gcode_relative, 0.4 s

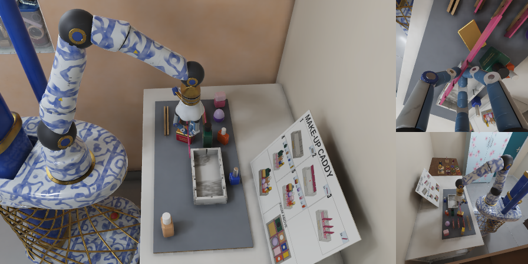R 429 170 119, -3 0 -100, 97 25 -3, 1, tips 0 -10 146, 7 4 145, -5 4 146. Base. Camera 592 -624 1049, -11 65 -76, 98 18 2

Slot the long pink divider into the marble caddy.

G91 G1 X66.7 Y-75.6 Z-8.3 A-0.2 B-0.1 C0.0 S0.0
